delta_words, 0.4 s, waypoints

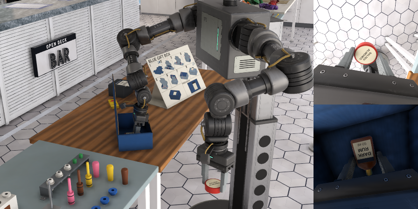R -111 902 1787, -20 98 -3, -15 0 99, 57. L 173 726 1092, 0 100 0, -73 0 68, 57. Base. Camera 924, 0 39 92, 100 1 0

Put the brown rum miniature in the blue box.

R right 1 up 5 tipaway 0 open 7 L right 0 tipaway 0 close 3 B500500500
